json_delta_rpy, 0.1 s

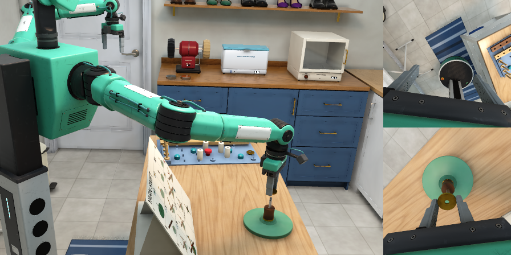R 301 -790 140, 0 0 -100, -99 -13 0, 36. L 568 251 431, 0 0 -100, 0 -100 0, 110. Base. Camera -814 -1265 818, 75 55 -37, 60 -80 4

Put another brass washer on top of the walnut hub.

{"right": {"position": {"x": 0.0, "y": -0.4, "z": -1.2}, "grip": 0.24}}
